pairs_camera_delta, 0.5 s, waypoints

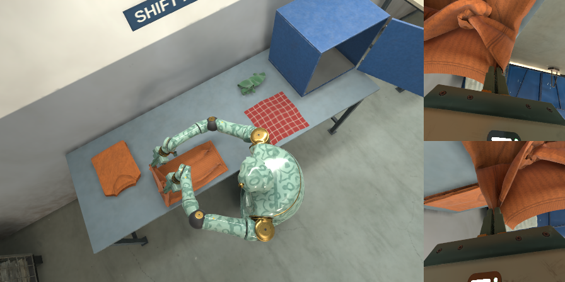R -375 150 1476, -62 62 48, 49 78 -39, 4. L -281 302 1404, -60 62 50, 49 79 -38, 4. Base. Camera 1547, -11 -38 -92

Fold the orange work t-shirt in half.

R: position x=+0 y=+0 z=+0 rotation rx=+0.0 ry=+0.0 rz=+0.0 grip=-2 | L: position x=+0 y=+0 z=+0 grip=-2 | base forward=-110 left=-71 turn_left=+0.1
